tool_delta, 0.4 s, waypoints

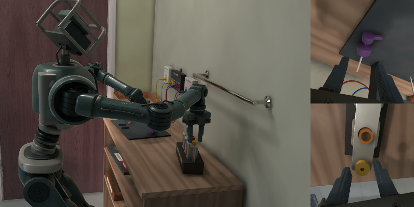R 195 530 1522, 1 100 0, 92 0 38, 37. L 10 609 1989, 44 81 38, -66 1 75, 45. Base. Camera 689, 1 24 97, 100 -5 0

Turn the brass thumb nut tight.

R500500508500500500477 L500500500500500500500 B500500500
